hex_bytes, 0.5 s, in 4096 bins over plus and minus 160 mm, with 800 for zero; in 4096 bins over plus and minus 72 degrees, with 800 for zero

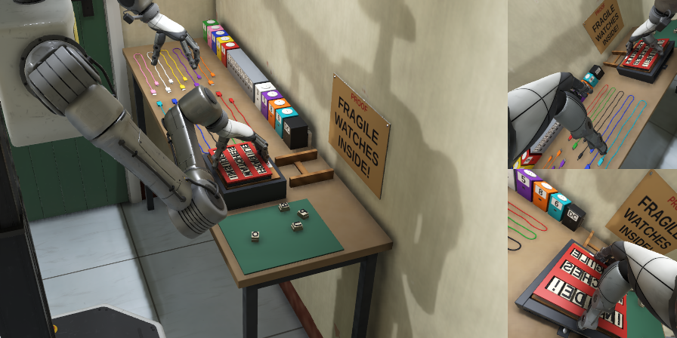R -40 971 1496, -1 100 3, 94 0 33, 104, tips 8 -18 129, 25 118 132, 7 118 133, -11 119 129. L -235 810 1774, 0 100 0, -100 0 8, 104, tips 9 10 133, 25 -112 135, 6 -113 135, -11 -113 131. Base. Camera 1048, 0 56 83, 100 0 0

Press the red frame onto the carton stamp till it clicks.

7F27F78AF80080080000080D8417F88017F28017F48038028008008008038047FD800800800000800800800800800800800800800800800800800800800
